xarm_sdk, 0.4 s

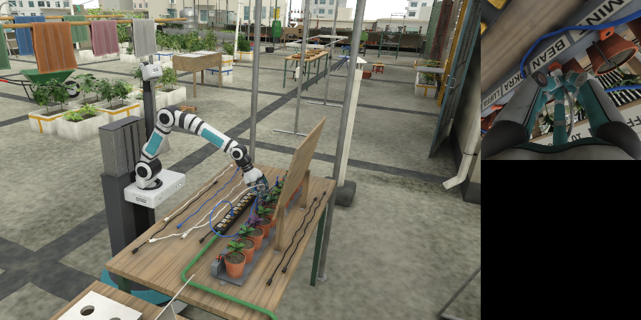R 734 50 104, 56 1 -83, 83 -1 56, 4, tips 0 -6 144, 9 -1 146, 9 7 145, -9 8 146, -9 -1 146. Base. Camera 1269 -1428 983, -38 83 -40, 91 42 3
arm.set_servo_cartesian([734.0, 50.0, 103.8, 146.0, -0.8, 90.0])
arm.set_gripper_position(19)
arm.move_thumb(0.0, -5.8, 143.8)
arm.move_index(9.4, -1.2, 145.6)
arm.move_middle(9.3, 7.1, 145.4)
arm.move_ring(-9.1, 7.6, 145.6)
arm.move_little(-9.4, -0.9, 145.9)
base.move(0.0, 0.0, 0.0)

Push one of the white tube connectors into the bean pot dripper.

arm.set_servo_cartesian([734.3, 49.8, 79.4, 146.3, -0.7, 90.0])
arm.set_gripper_position(260)
arm.move_thumb(0.0, 26.7, 113.2)
arm.move_index(-34.8, 11.3, 92.6)
arm.move_middle(-20.9, -28.3, 93.3)
arm.move_ring(20.7, -27.9, 93.6)
arm.move_little(35.6, 11.3, 91.0)
base.move(0.1, 0.0, 0.0)
